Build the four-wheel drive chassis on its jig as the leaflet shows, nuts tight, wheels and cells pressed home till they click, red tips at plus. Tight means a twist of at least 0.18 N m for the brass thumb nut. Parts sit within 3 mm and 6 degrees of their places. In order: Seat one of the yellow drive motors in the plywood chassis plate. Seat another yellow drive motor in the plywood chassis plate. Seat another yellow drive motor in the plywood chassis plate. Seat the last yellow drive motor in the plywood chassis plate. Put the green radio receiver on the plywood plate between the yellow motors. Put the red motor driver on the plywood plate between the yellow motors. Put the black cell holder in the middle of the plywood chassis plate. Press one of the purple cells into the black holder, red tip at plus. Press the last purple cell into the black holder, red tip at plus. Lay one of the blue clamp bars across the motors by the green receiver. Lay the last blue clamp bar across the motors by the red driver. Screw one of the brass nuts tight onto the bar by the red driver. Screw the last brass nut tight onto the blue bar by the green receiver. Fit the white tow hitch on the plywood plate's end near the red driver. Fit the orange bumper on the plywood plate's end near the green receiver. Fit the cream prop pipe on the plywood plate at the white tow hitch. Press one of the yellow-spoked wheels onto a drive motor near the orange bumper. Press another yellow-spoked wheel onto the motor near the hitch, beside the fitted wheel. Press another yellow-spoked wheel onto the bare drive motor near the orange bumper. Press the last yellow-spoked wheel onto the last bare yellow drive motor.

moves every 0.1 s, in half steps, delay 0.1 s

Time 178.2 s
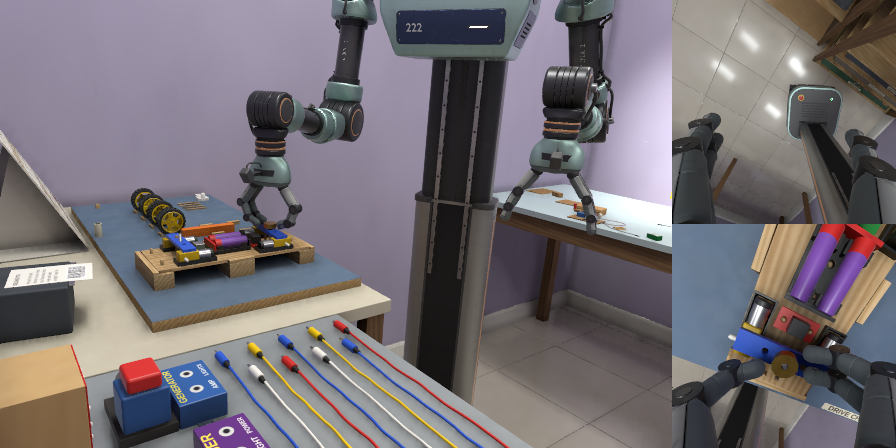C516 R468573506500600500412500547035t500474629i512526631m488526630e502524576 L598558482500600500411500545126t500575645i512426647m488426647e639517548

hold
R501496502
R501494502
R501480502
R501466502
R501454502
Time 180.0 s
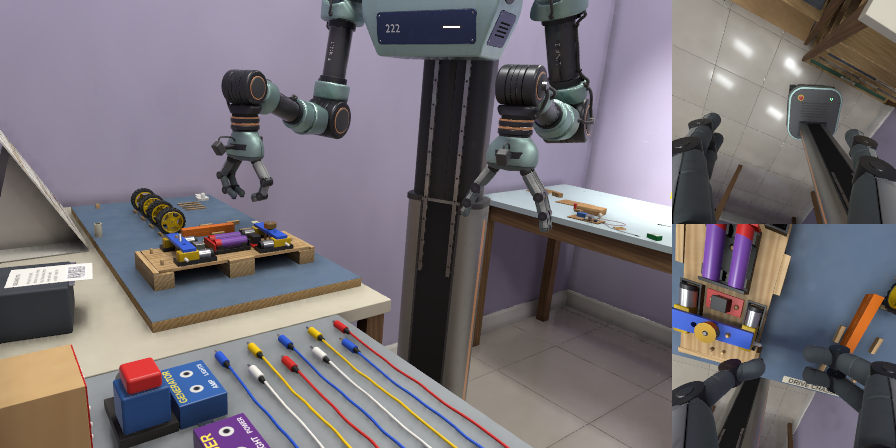C516 R450564527501600500420500559034t500474630i512526631m488525630e494523589 L576557485500600500418500557126t500575645i512426647m488426647e628517545

hold
hold
hold
hold
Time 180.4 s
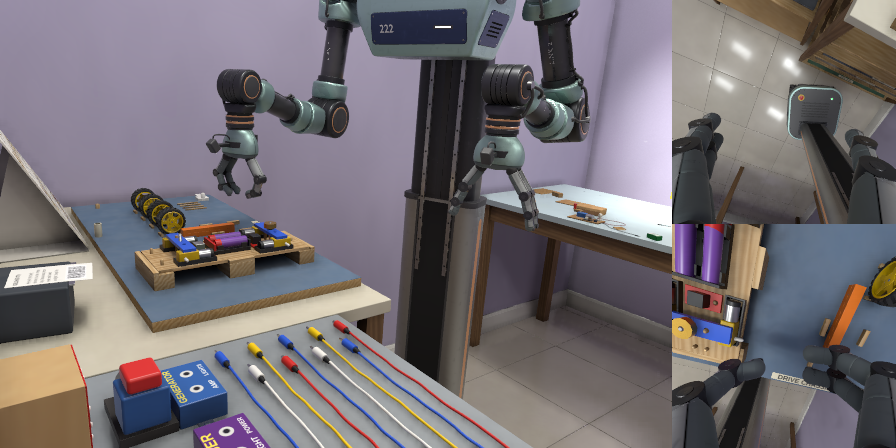C516 R450563530500600500421500561034t500474630i512526631m488525630e493523593 L574558485500600500419500559126t500575645i512426647m488426647e625517543

hold
hold
hold
hold
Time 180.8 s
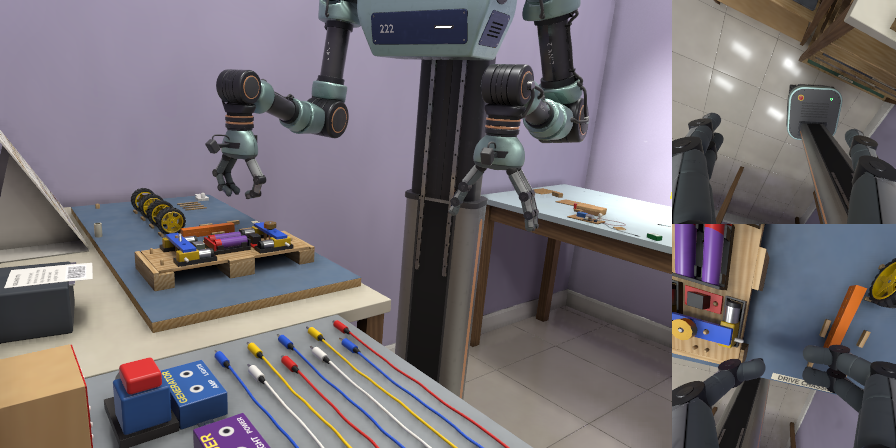C516 R449564530500600500421500561034t500474630i512526631m488525630e493523593 L573557486500600500419500559126t500575645i512426647m488426647e625517544

hold
hold
R482498519500494500500
R458500541500490500500
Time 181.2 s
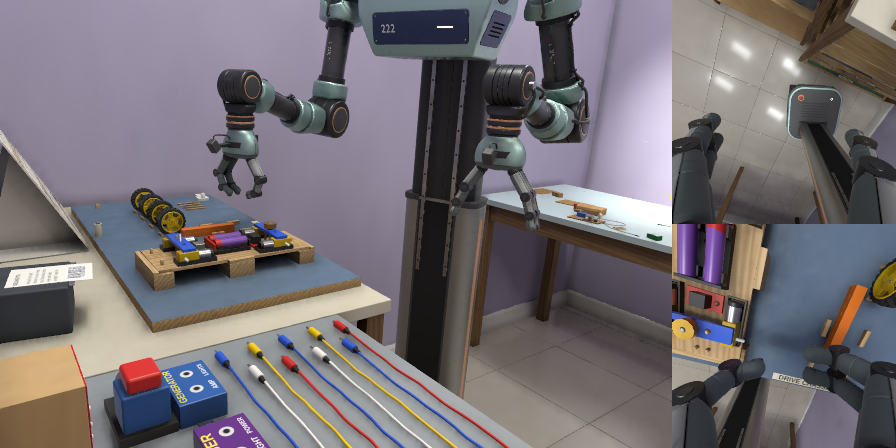C516 R449564530500600500421500561034t500474630i512526631m488525630e493523594 L574558486500600500419500559126t500575645i512426647m488426647e625517544

R437502562500484500500
R427502572499482498500
R420502577499480498500
R424500575500480500500
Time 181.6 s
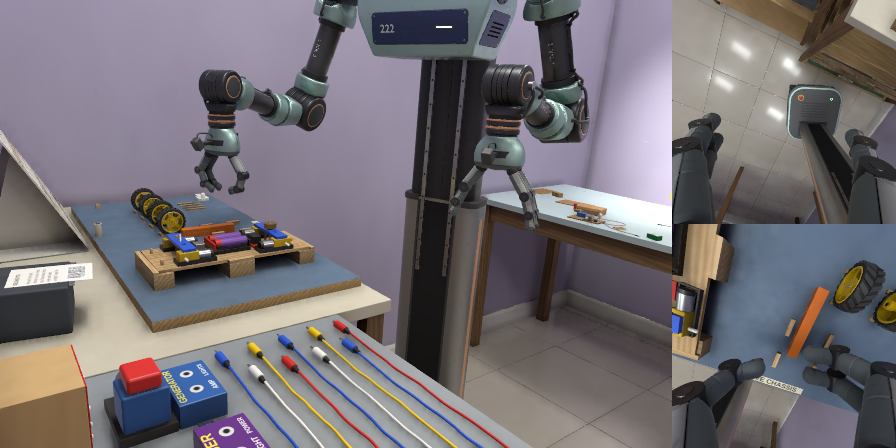C516 R435564543501600500414500551034t500474630i512526631m488525630e478519608 L573558486500600500419500559126t500575645i512426647m488426647e625517544

R422500576498478501500
R424500575498478501500
R424500575500480500500
R422500576500480500500
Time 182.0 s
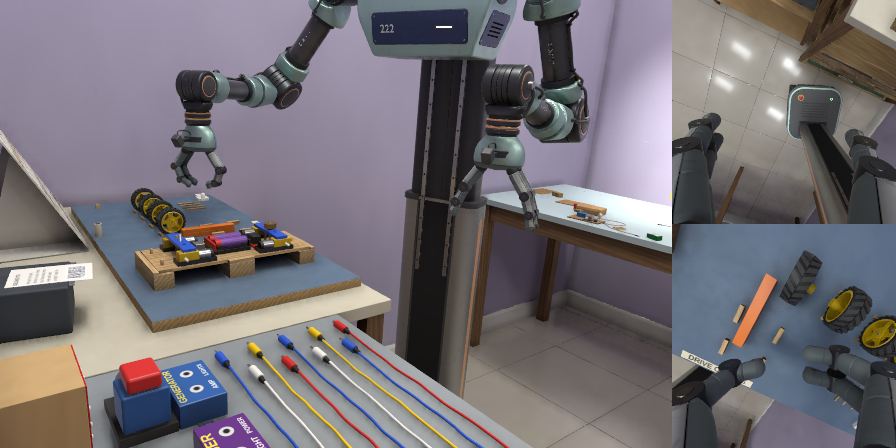C516 R418565559500600500407500537034t500474630i512526631m488525630e460506625 L573558486500600500419500559126t500575645i512426647m488426647e625517544

R422500573500480500500
R422500576500480500500
R425500574498480501500
R425500574500478503500
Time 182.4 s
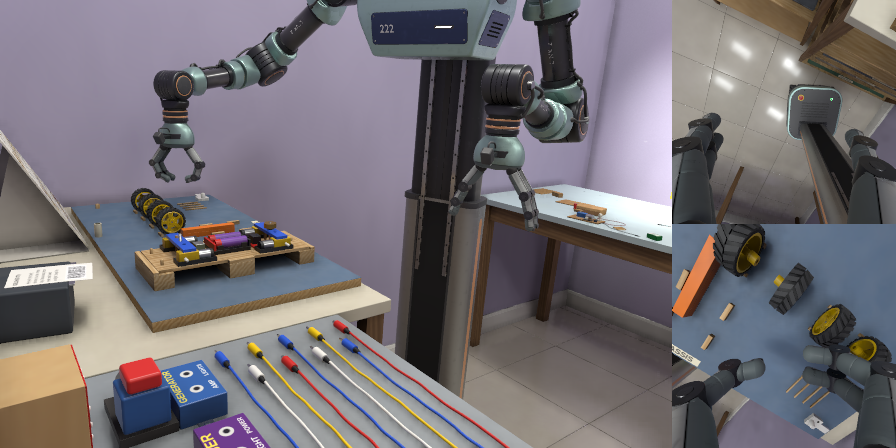C516 R401565574501600500403501523034t500474630i512526631m488525630e449491634 L573557486500600500419500559126t500575645i512426647m488426647e625517544

R424500575501478502500
R422500573500480500500
R422500573498480501500
R426500571500480503500
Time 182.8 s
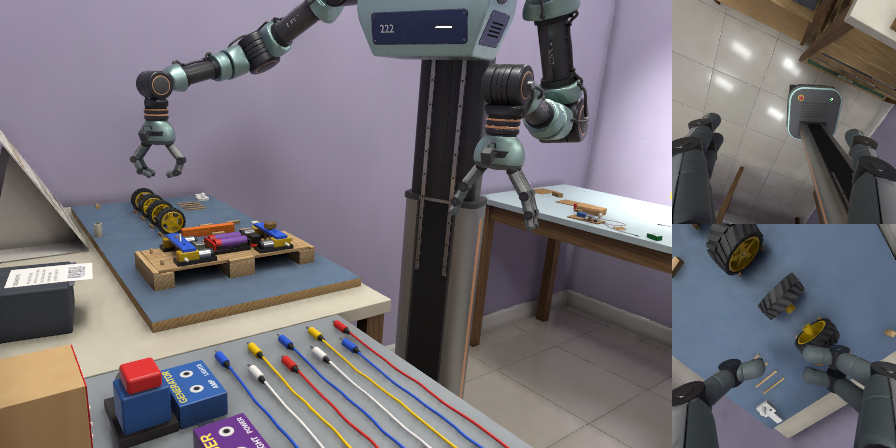C516 R384566590501600500400501508034t500474630i512526631m488525630e444483636 L573557486500600500419500559126t500575645i512426647m488426647e625517544

R442500559501484502500
R460502540501488502500
R481502522
R498498507501498502500
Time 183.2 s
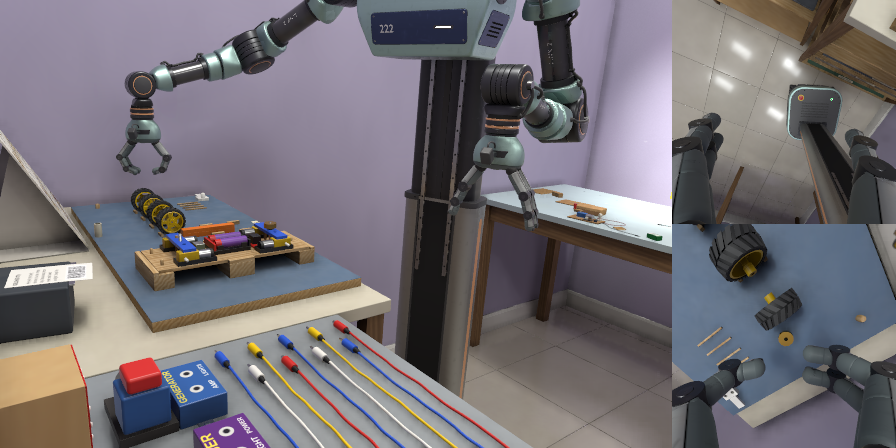C516 R372567601500600500400500497034t500474630i512526631m488525630e441483631 L573557486500600500419500559126t500575645i512426647m488426647e625517544

hold
R503496500
hold
R503502500
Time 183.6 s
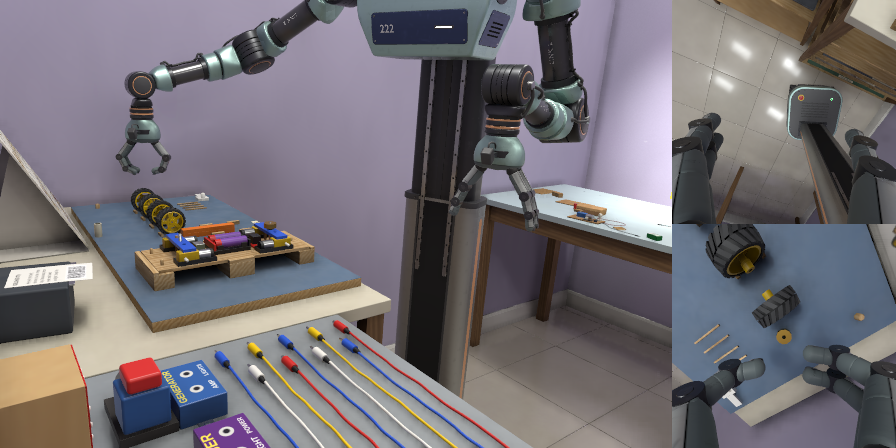C516 R372567601500600500400500497034t500474630i512526631m488525630e441484631 L573558486500600500419500559126t500575645i512426647m488426647e625517544

R503520500
R503540500
R504556502
R504562502
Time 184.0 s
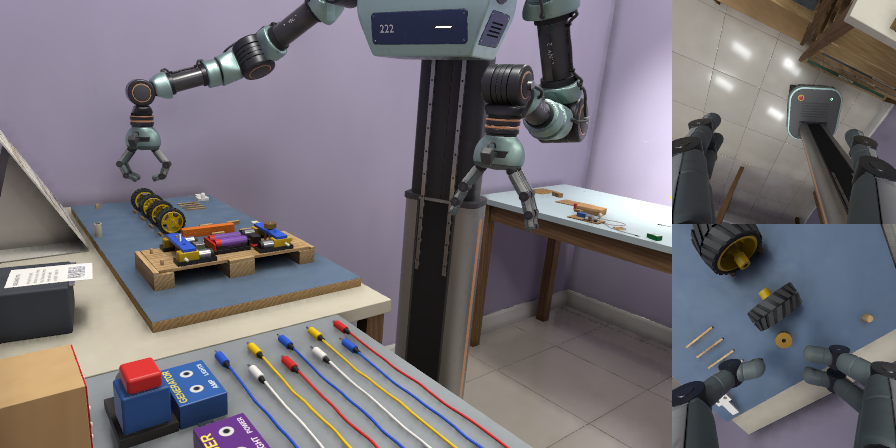C516 R372573601500600500400500497034t500474630i512526631m488525630e442487628 L573557486500600500419500559126t500575645i512426647m488426647e625517544

R504560502
R503556500
R503542500
R504530499
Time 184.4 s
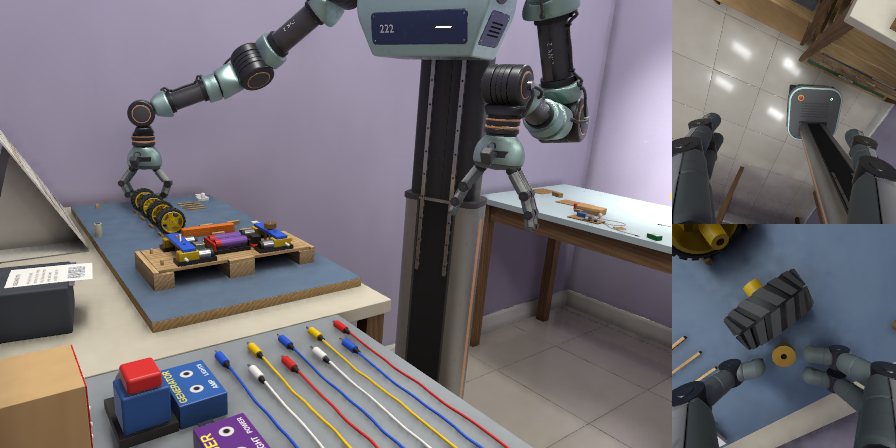C516 R372586602501600500400501497034t500474630i512526631m488525630e442493618 L573557486500600500419500559126t500575645i512426647m488426647e625517544

R503516500
hold
hold
hold
hold
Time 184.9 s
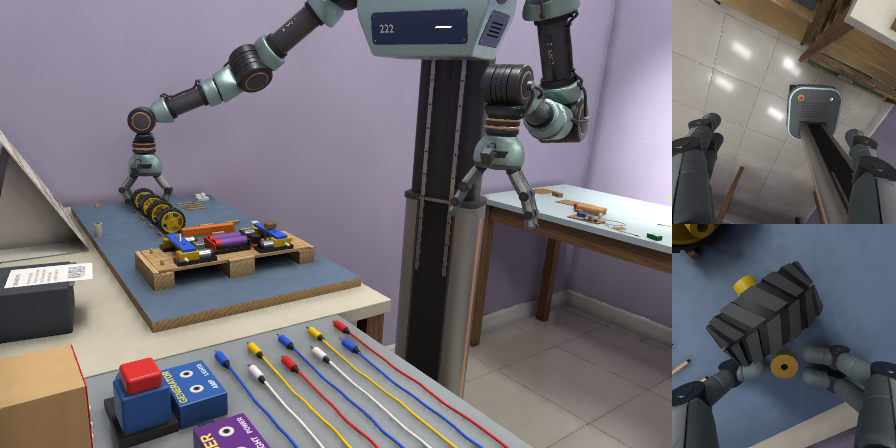C516 R372589602500600500400500497034t500474630i512526631m488525630e442495614 L573557486500600500419500559126t500575645i512426647m488426647e625517544

R503496500
R503494500
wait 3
Rt500505500i500495500m500495500
hold
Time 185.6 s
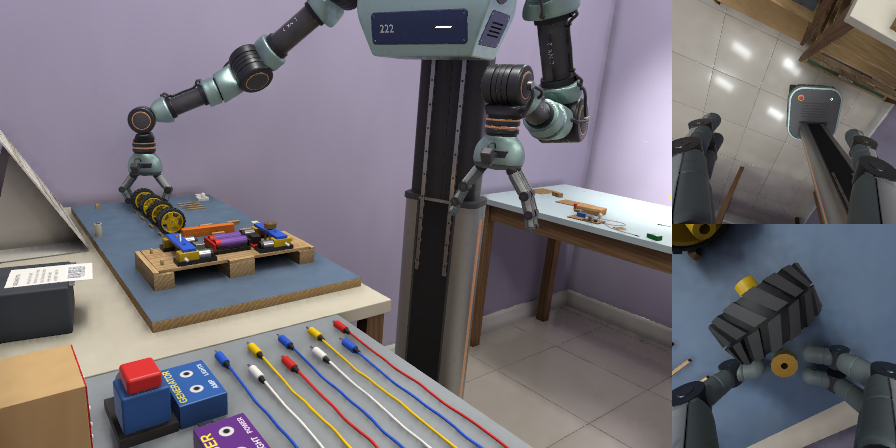C516 R372589602500600500400500497034t500474630i512526631m488525630e442495614 L573557486500600500419500559126t500575645i512426647m488426647e625517544

Ri500495500m500495500
Rt500502500i500495500m500495500
Rt500502500i500495500m500495500
Rt500503500i500495500m500495500
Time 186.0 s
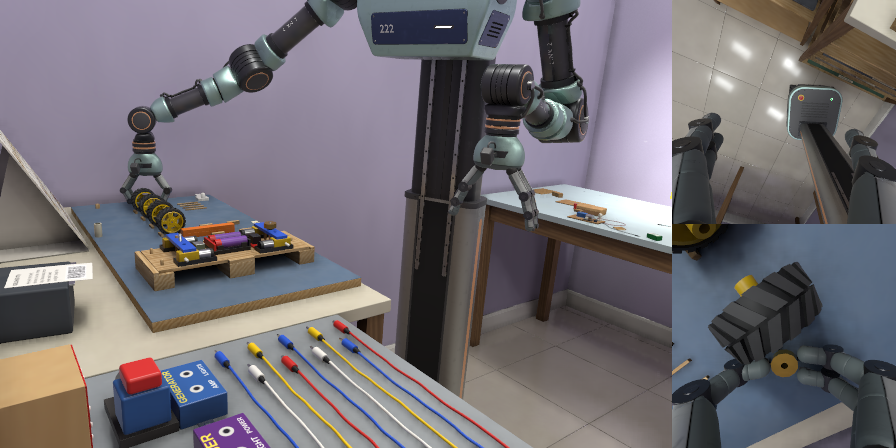C516 R372589602500600500400500497024t500478630i512520631m488519630e442495614 L573557486500600500419500559126t500575645i512426647m488426647e625517544

Rt500504500i500495500m500495500
Rt500499500i500495500m500501500
Rt500501499i500498499m500499499
Rt500504497i500497497m500497498
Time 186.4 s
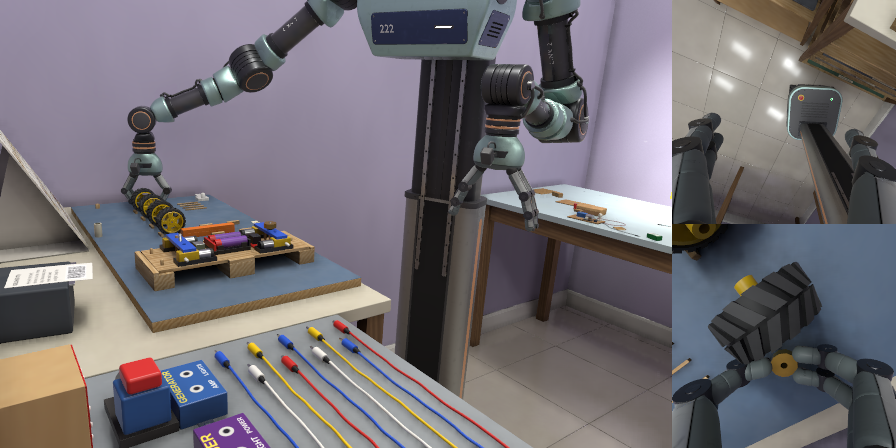C516 R372589602500600500400500497019t500480630i512516632m488516631e442495614 L573557486500600500419500559126t500575645i512426647m488426647e625517544

hold
Rt500503498i500498498
R503486500t500503499i500497499
R503470500
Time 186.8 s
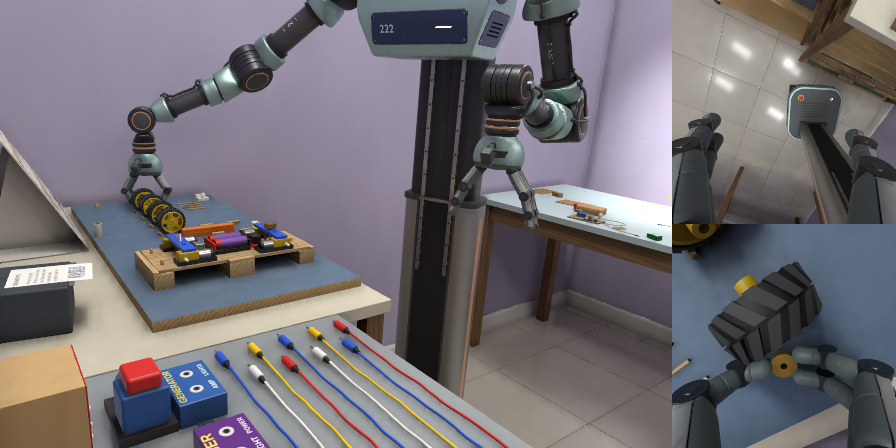C516 R372589602500600500400500497018t500480629i512516630m488516630e442495614 L573557486500600500419500559126t500575645i512426647m488426647e625517544

R501446502t500504499i500495499m500496499
R503426500t500505498i500495498
R507416492500492500500m500495498
R515416476500480500500i500495497
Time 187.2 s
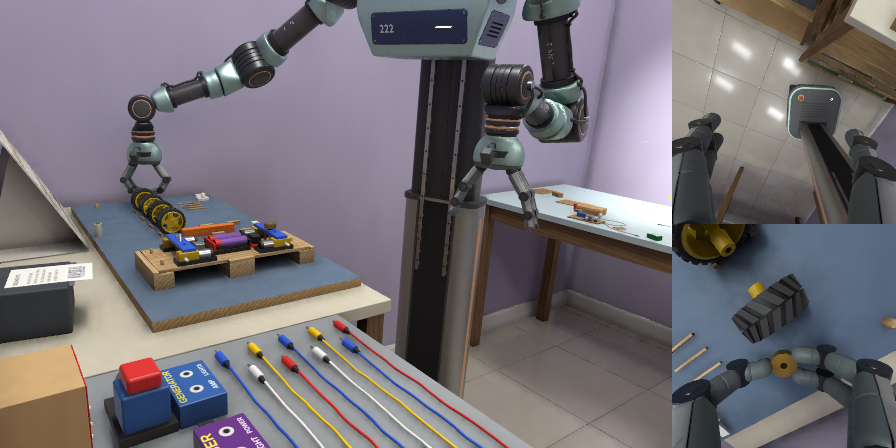C516 R372579602500600500400500497018t500481629i512515631m488515631e443491623 L573557486500600500419500559126t500575645i512426647m488426647e625517544

R527434452499458498500t500506498i500494497m500495498
R539464426499432498500
R548484407499414498500
R550494400500412500500m500494497
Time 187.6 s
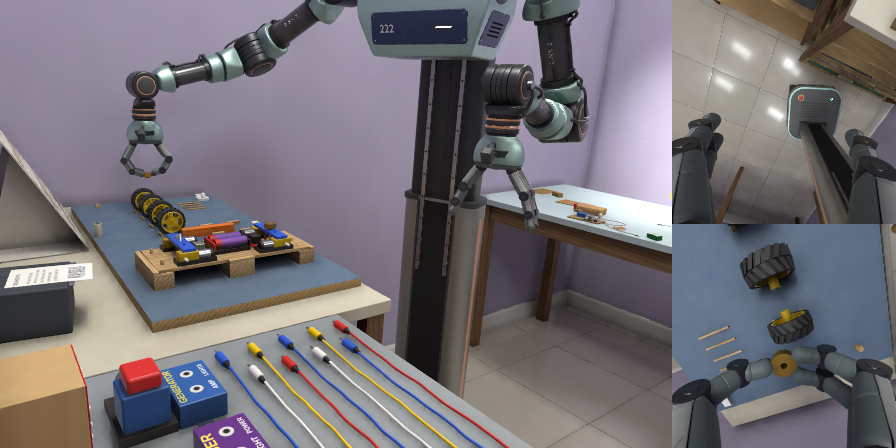C516 R377566592500600500406500466017t500481629i512515631m488515631e443486631 L573557486500600500419500559126t500575645i512426647m488426647e625517544

R547494400500412500500
R550494400499410498500
R550494400499410498500
R550496403500410500500
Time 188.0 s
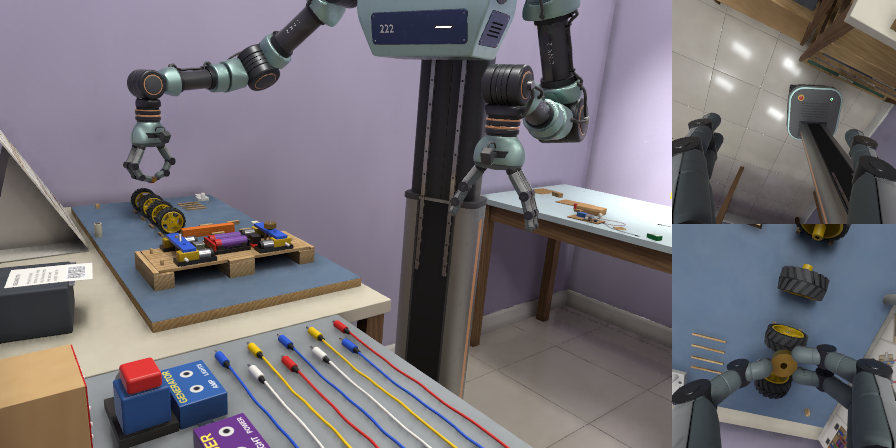C516 R387565571500600500446500416017t500481629i512515631m488515631e446495623 L573557486500600500419500559126t500575645i512426647m488426647e625517544

R550494400500408500500
R550494400500408500500
R548494401500410500500
R550496400500408500500
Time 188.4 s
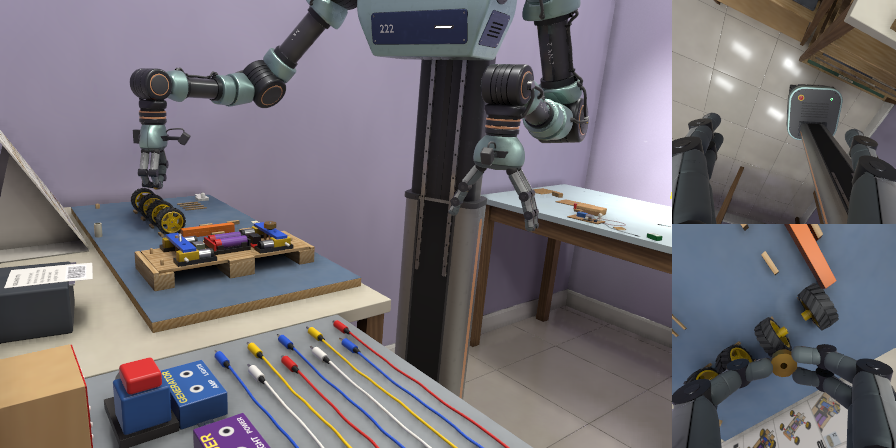C516 R397565550500600500509500400017t500481629i512515631m488515631e452505608 L573557486500600500419500559126t500575645i512426647m488426647e625517544

R550496400500408500500
R551496402498408501500
R550494403498410501500
R550494403500410500500
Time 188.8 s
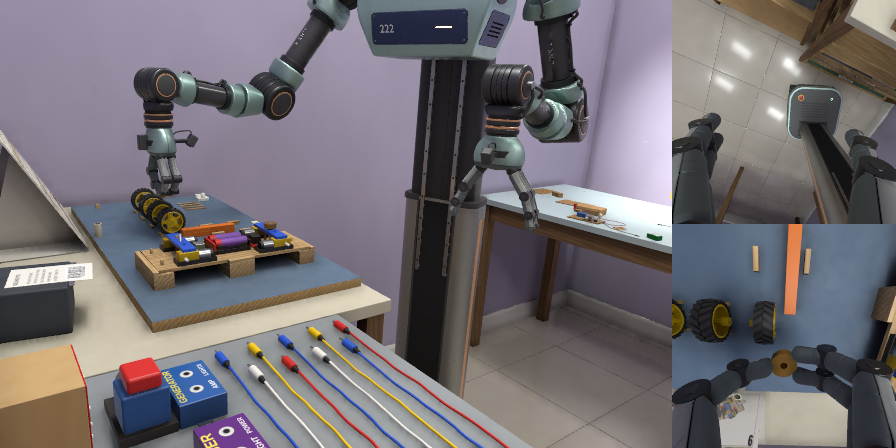C516 R407564529500600500569500428017t500481629i512515631m488515631e459512589 L573558486500600500419500559126t500575645i512426647m488426647e625517544

R550494403500410500500
R548494401500408500500
R547496402498410501500
R548496401498410501500
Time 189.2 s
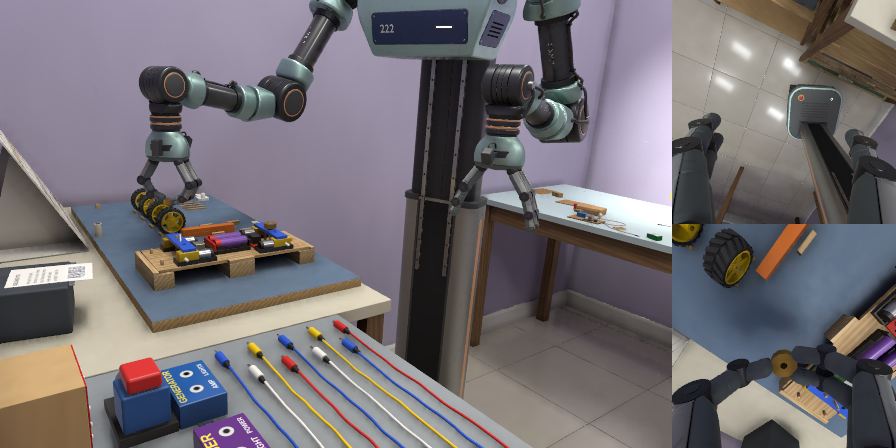C516 R417564508501600500599499486017t500481629i512515631m488515631e467511569 L573558486500600500419500559126t500575645i512426647m488426647e625517544

R549496406498412501500
R548496404500410500500
R538506424500426500500
R522524456498458501500
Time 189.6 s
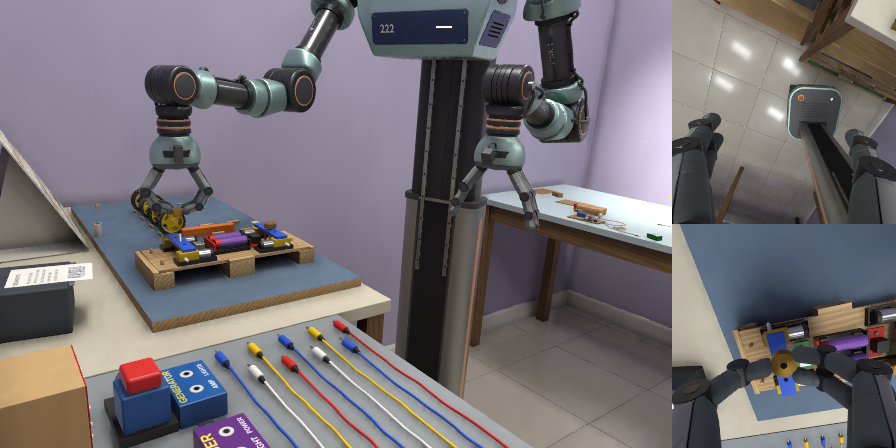C516 R428563487501600500587499549017t500481629i512515631m488515631e473505552 L574558486500600500419500559126t500575645i512426647m488426647e625517544

R509528486498484501500
R503514500
hold
hold
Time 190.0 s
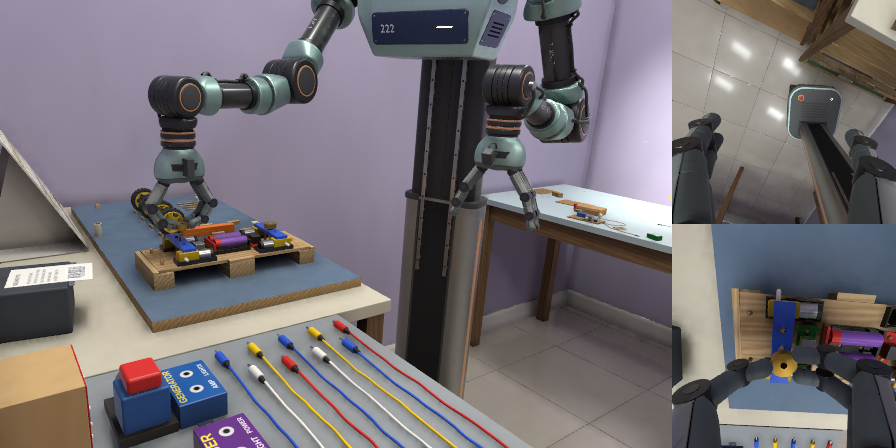C516 R431568480500600500575500566017t500481629i512515631m488515631e474502547 L574558486500600500419500559126t500575645i512426647m488426647e625517544

R501498502
R498502501500498500500
R496510501500498497500
R494516502502500496500
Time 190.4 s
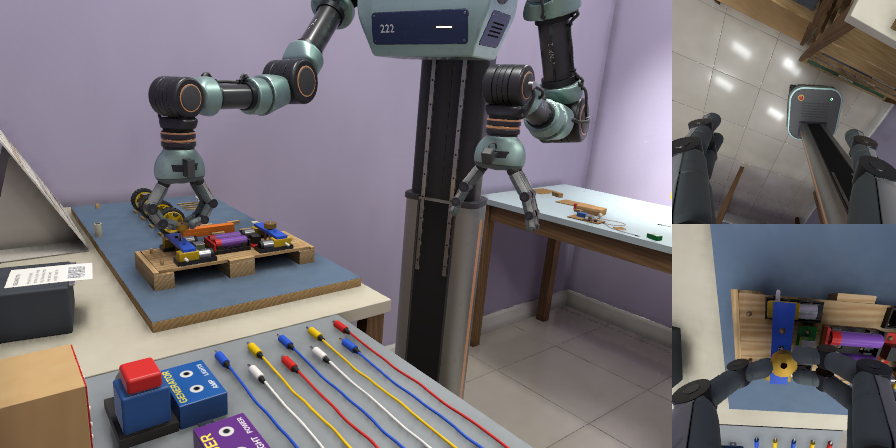C516 R431568481500600500575500566017t500481629i512515631m488515631e473502547 L574558486500600500419500559126t500575645i512426647m488426647e625517544

R495518504
R500518503
R501506502
hold
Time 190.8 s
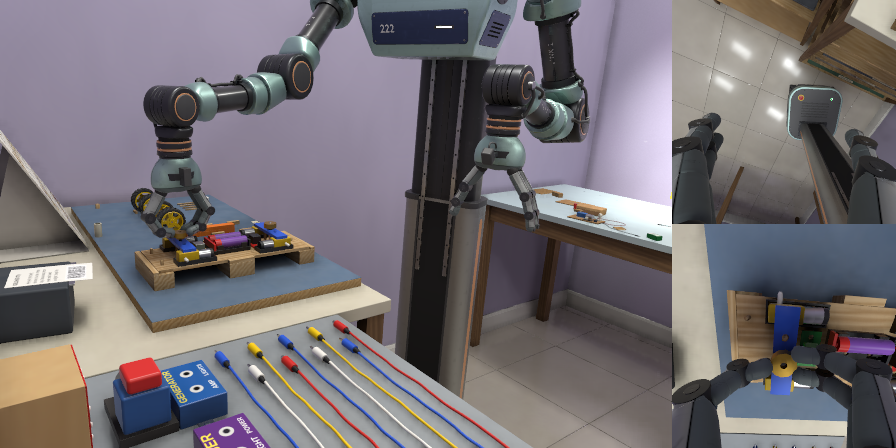C516 R430572481502600501575498566017t500481629i512515631m488515630e471499546 L574558486500600500419500559126t500575645i512426647m488426647e625517544

hold
hold
R501500502500524500500
R501500502500550500500
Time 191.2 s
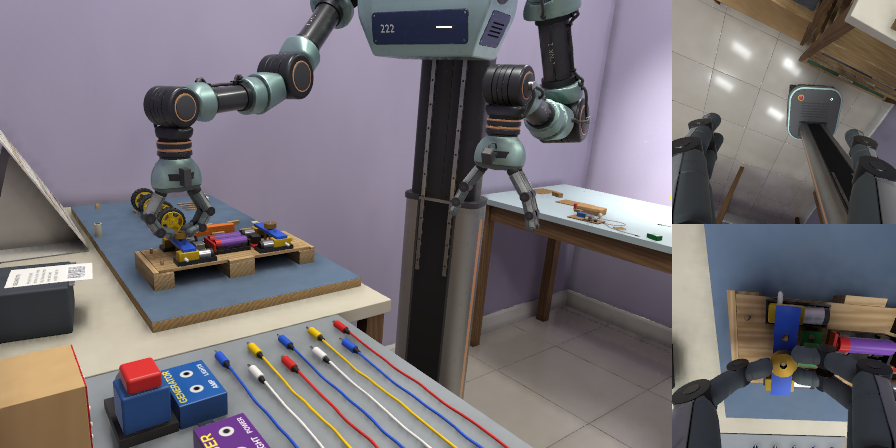C516 R430572481502600501576498565017t500481630i512515631m488515630e471499546 L574558486500600500419500559126t500575645i512426647m488426647e625517544

R501500502500580500500
R503500500501604502500
R503500500501618504500
R502500499501620504500
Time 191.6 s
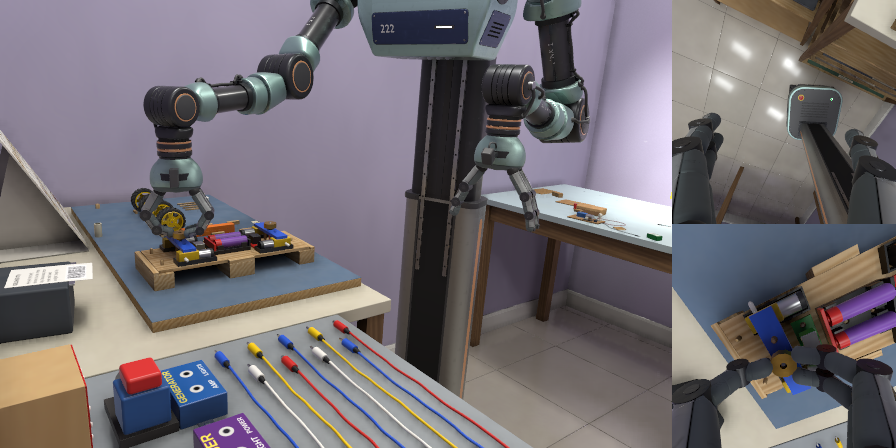C516 R430572481502600501600498509017t500481630i512515631m488515630e471499546 L574558486500600500419500559126t500575645i512426647m488426647e625517544

R502500499500620503500
R502500499498620501500
R502500499498618501500
R500500500500618500500
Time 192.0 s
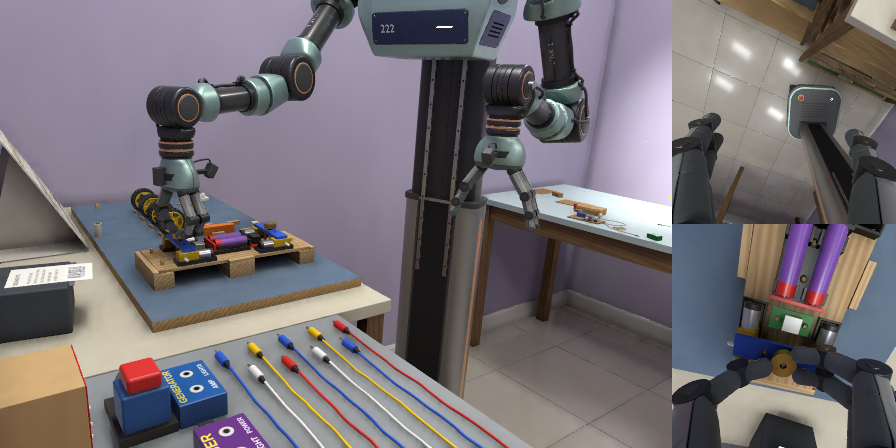C516 R430572480500600500571500430017t500480630i512515631m488515630e472500546 L574558486500600500419500559126t500575645i512426647m488426647e625517544

R500500500500618500500
R500500500500618500500
R500500500500622500500
R500500500500620500500
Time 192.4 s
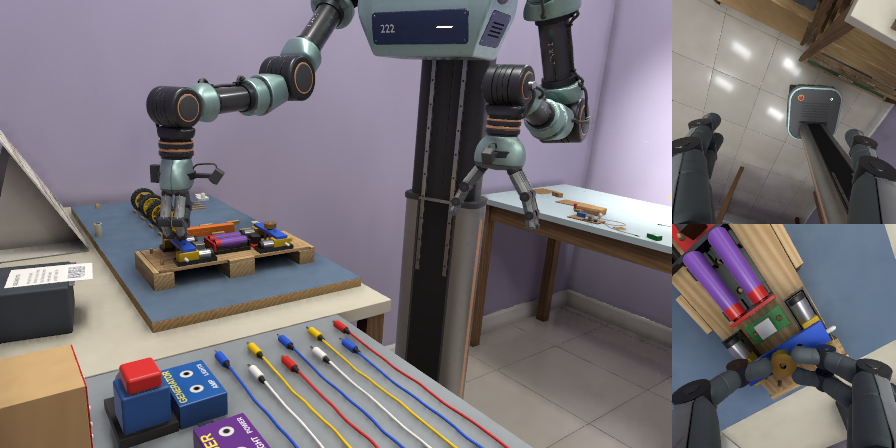C516 R429572480500600500494500400017t500480630i512515631m488515630e472500546 L574558486500600500419500559126t500575645i512426647m488426647e625517544

R498500501500620500500
R498500501500618500500
R500500503500618500500
R500500503500618500500
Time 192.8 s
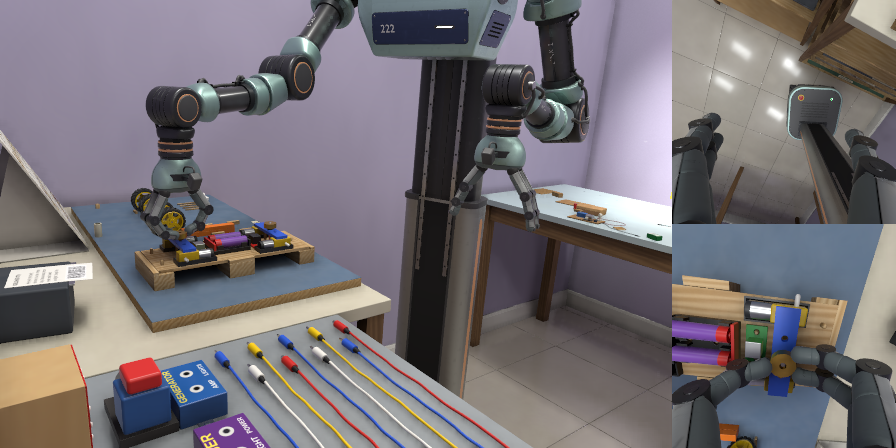C516 R429572480500600500420500439017t500480630i512514631m488515630e472500546 L574558486500600500419500559126t500575645i512426647m488426647e625517544

R500500503500620500500
R501498502500620500500
R501498502500618500500
R501500502500616500500
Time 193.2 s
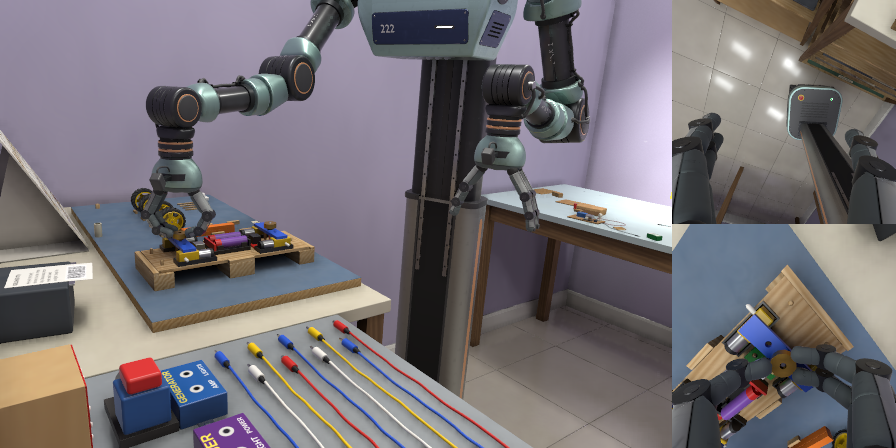C516 R429572480500600500402500522017t500480630i512515631m488515630e472500546 L574558486500600500419500559126t500575645i512426647m488426647e625517544

R501500502500616500500
R501498502500616500500
R501498502500618500500
R501498502500620500500
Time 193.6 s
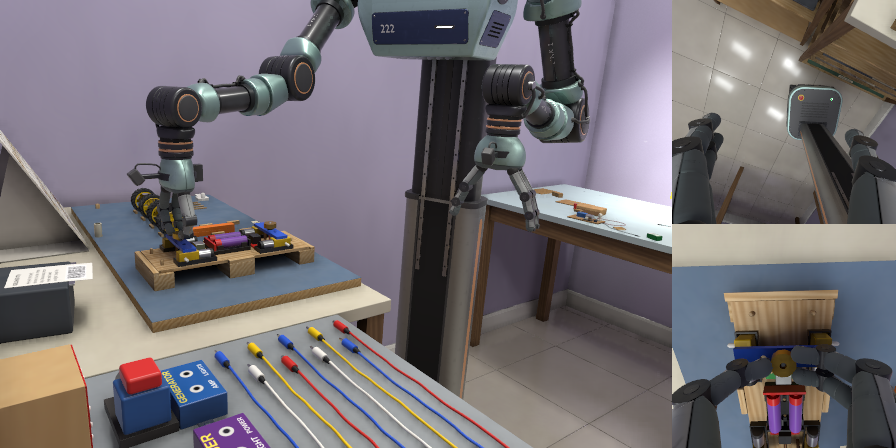C516 R429572481500600500451500587017t500480630i512515631m488515630e472500546 L574558486500600500419500559126t500575645i512426647m488426647e625517544

R501498502500620500500
R501498502500610500500
R501498502500570500500
R501498502500528500500
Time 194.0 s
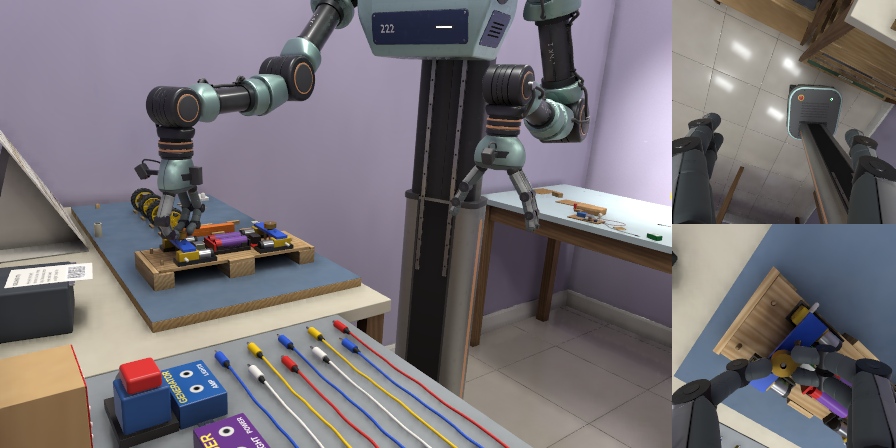C516 R429572481500600500529500596017t500480630i512515631m488515631e472500546 L574558486500600500419500559126t500575645i512426647m488426647e625517544

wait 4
R501500502
R500500503
hold
hold
R500500503500496500500t500503499i500497498m500497498
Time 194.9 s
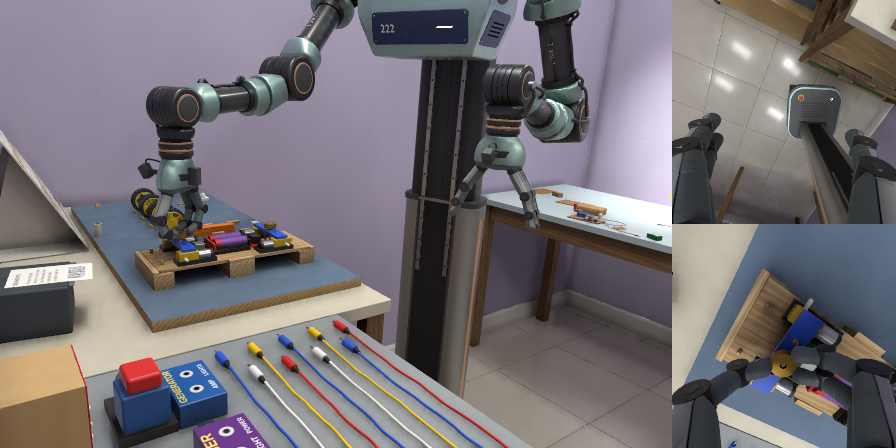C516 R429572481500600500534500594017t500480630i512515631m488515631e472500546 L574558486500600500419500559126t500575645i512426647m488426647e625517544

R500500503500488500500t500499500i500499500m500499500
R500500503498468501500t500498500i500501500m500502500
R500500503498444501500t500497500i500503500m500503500
R501500502500414500500t500497500i500504500m500504500
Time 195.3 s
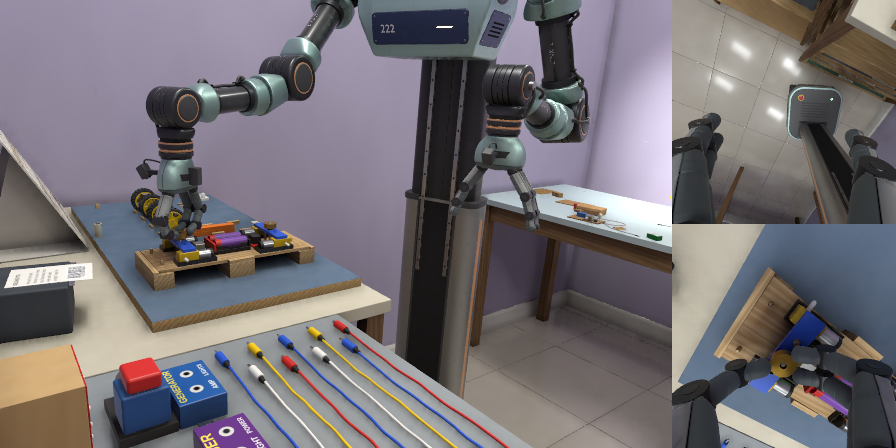C516 R429572481500600500524500597019t500479630i512515631m488515631e472500547 L574558486500600500419500559126t500575645i512426647m488426647e625517544

R503498500500394500500
R503498500500384500500i500503500m500503500
R503498500500384500500t500501500
R501498502500380500500t500502500
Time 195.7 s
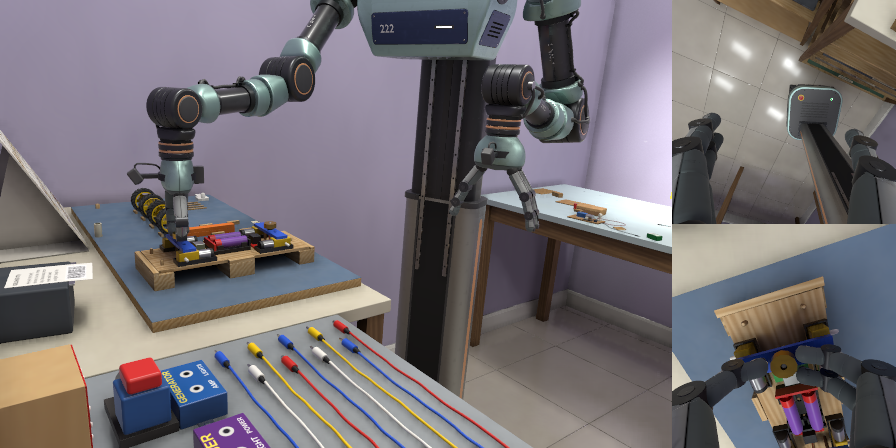C516 R429573481500600500456500590026t500476630i512519631m488519631e472500547 L573558486500600500419500559126t500575645i512426647m488426647e625517544

R501498502500382500500
R500498503500384500500
R501498502500382500500
R502498503500382500500
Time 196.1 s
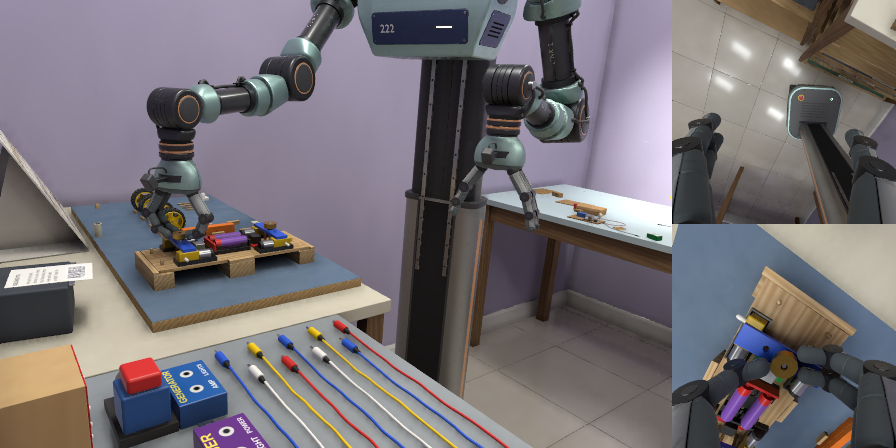C516 R429573480500600500403500525025t500478630i512520631m488521631e472500546 L574558486500600500419500559126t500575645i512426647m488426647e625517544

R502498503500384500500
R501498504502382499500
R500498503502382499500
R500498503500384500500
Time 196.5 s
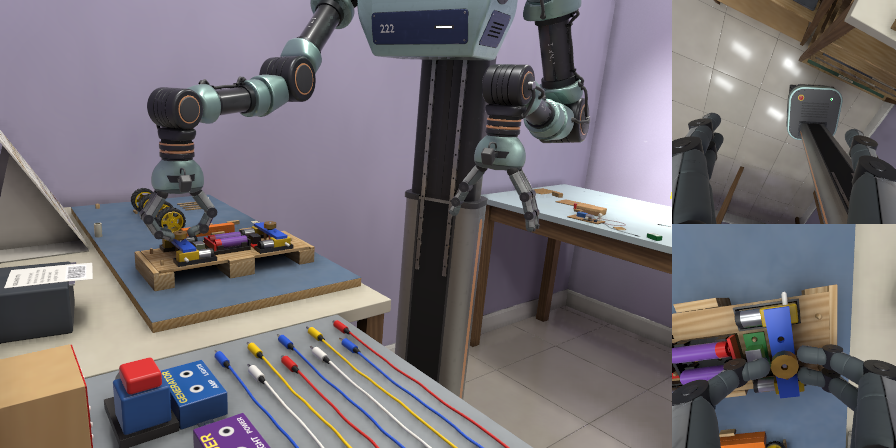C516 R430573481500600500418500443025t500478630i512520631m488521631e472500546 L574558486500600500419500559126t500575645i512426647m488426647e625517544

R500498503499382498500
R500498503500382500500
R500498503500382500500
R501498502500384500500
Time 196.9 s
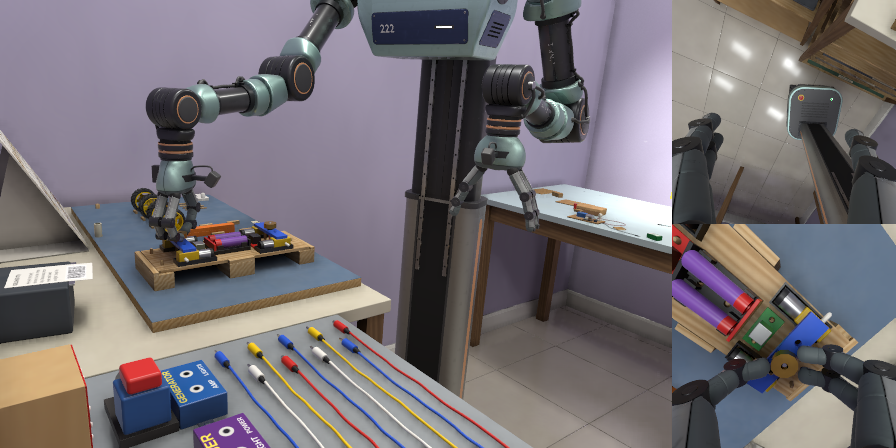C516 R429573481500600500489500401025t500478630i512520631m488521631e472500547 L574558486500600500419500559126t500575645i512426647m488426647e625517544

R500498503500382500500
R500498503500384500500
R501498502500384500500
R501498502500384500500
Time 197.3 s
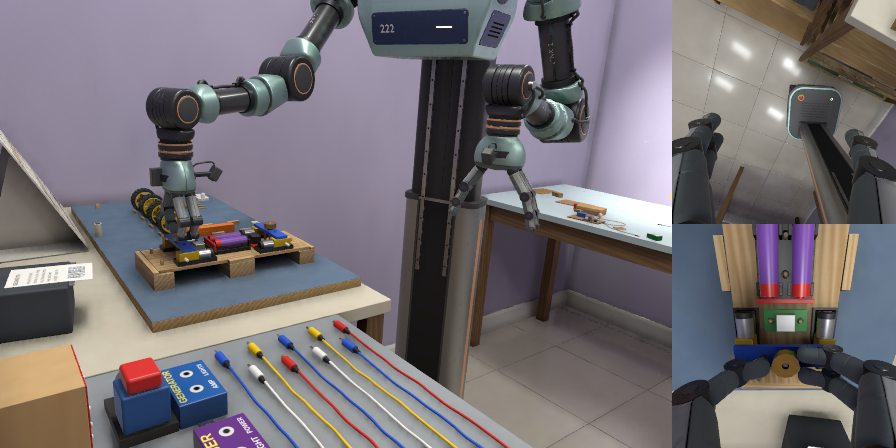C516 R429573481500600500567500426025t500478630i512520631m488521631e472500547 L574558486500600500419500559126t500575645i512426647m488426647e625517544

R500498500500382500500
R500498500500382500500
R501498502500382500500
R501498502500380500500
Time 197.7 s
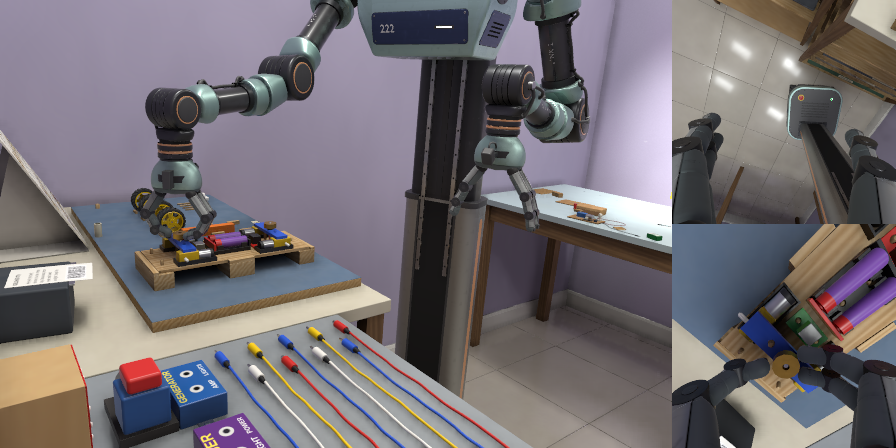C516 R429573480500600500600500501025t500478630i512520631m488521631e472500546 L574558486500600500419500559126t500575645i512426647m488426647e625517544

R501498502500392500500
R501498502500430500500
R501498502500474500500
hold
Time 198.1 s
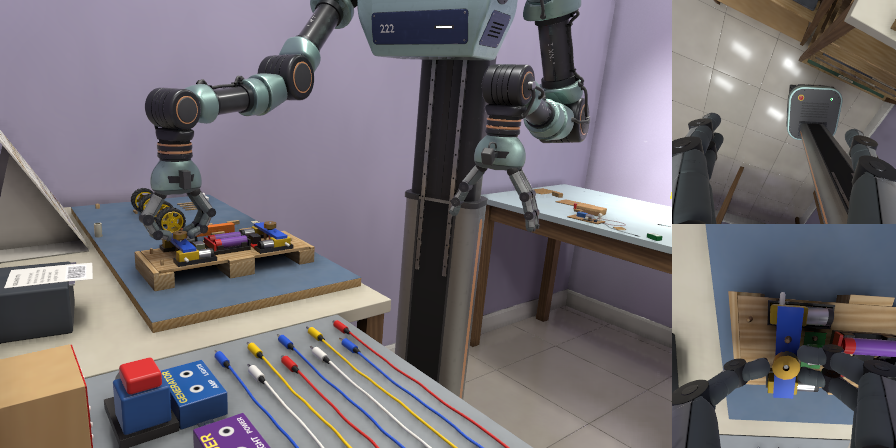C516 R429573480500600500574500567025t500478630i512520631m488521631e472500546 L574558486500600500419500559126t500575645i512426647m488426647e625517544

hold
Rt500505500i500495500m500496500
R502498503500502500500m500495500
R502498503500508500500t500505500i500495500m500495500
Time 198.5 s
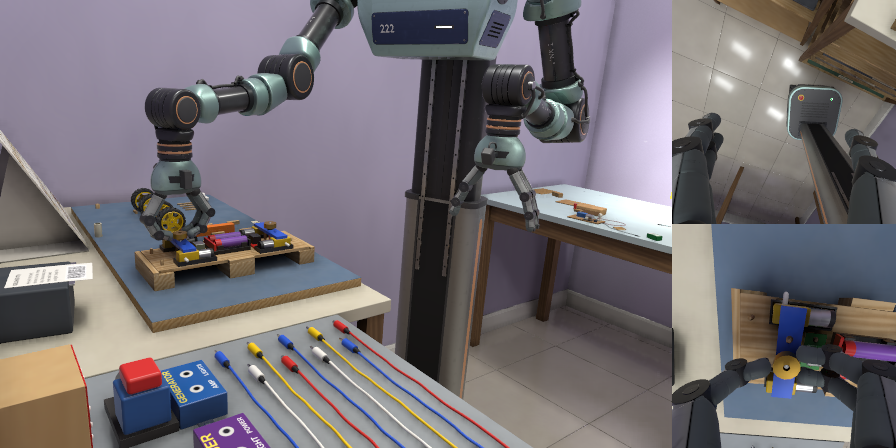C516 R429573480500600500573500568021t500480630i512518631m488519631e472499546 L574558486500600500419500559126t500575645i512426647m488426647e625517544

R501498502500516500500t500499499i500499499m500500499
R501498502500538500500t500503497i500496498m500497498
R501498502498564501500t500508495i500493496m500493496
R501498502498590501500t500511494i500491496m500491496
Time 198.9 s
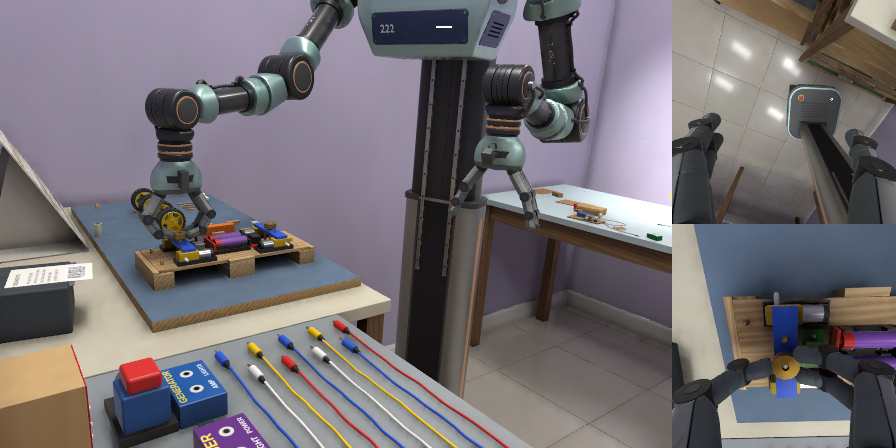C516 R429573480500600500585500552018t500482629i512516631m488517630e472499546 L574558486500600500419500559126t500575645i512426647m488426647e625517544

R501496502500608500500i500492496
R501496502500614500500t500510495i500491496m500491497
R501496502500618500500
R501496502498614501500
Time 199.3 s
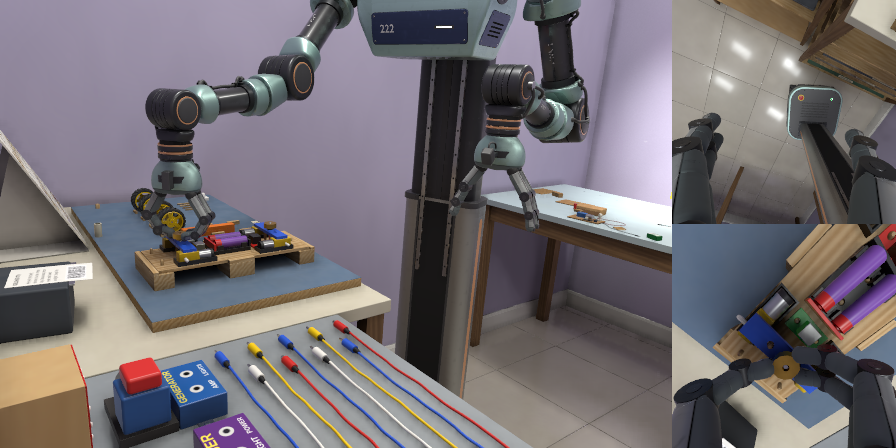C516 R429573480500600500598500478016t500483629i512515630m488516630e472500546 L573558486500600500419500559126t500575645i512426647m488426647e625517544

R501496502498616501500
R501496502500616500500
R501496502500616500500
R501496502500618500500
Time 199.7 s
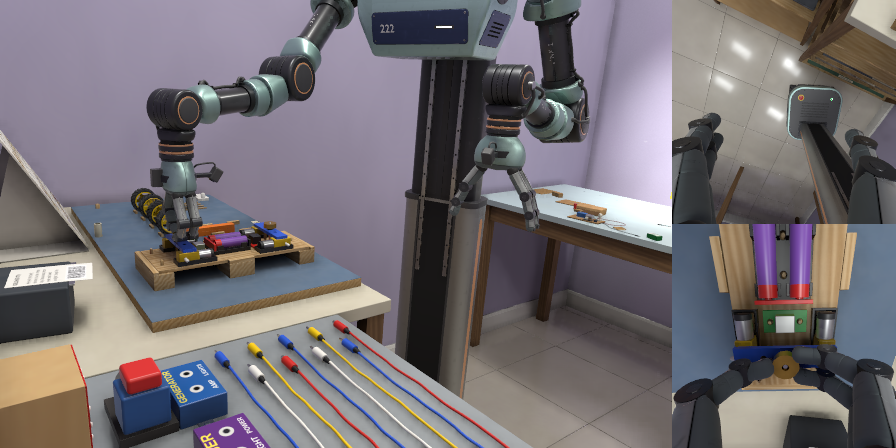C516 R429573481500600500548500412016t500483629i512515630m488516630e472500546 L574558486500600500419500559126t500575645i512426647m488426647e625517544

R501496502500614500500
R501496502500614500500
R501496502500614500500
R501496502500616500500
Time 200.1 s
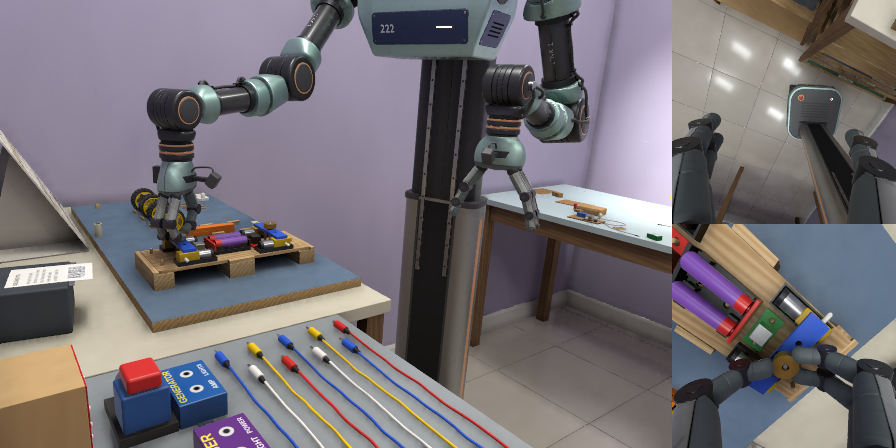C516 R430573481500600500466500406016t500483629i512515630m488516630e472500546 L574558486500600500419500559126t500575645i512426647m488426647e625517544

R500496500500614500500
R500496500500616500500
R498496501498616501500
R498496501498616501500
